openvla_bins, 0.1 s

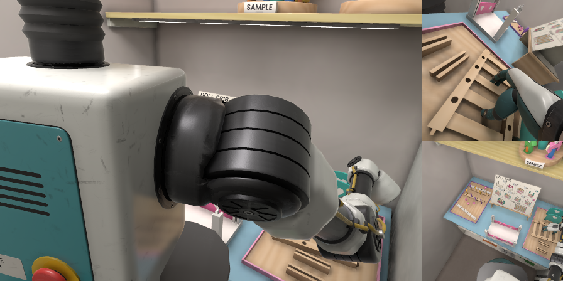R 349 290 816, -4 92 40, -89 -21 40, 66, tips 15 5 124, 24 86 125, 6 86 125, -10 41 57, -21 40 52. Base. Camera 601, 3 -92 -40

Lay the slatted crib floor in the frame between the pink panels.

129 120 125 128 128 128 136 128 128 128 128 128 128 128 128 128 128 128 128 128 128 128 128 128 128
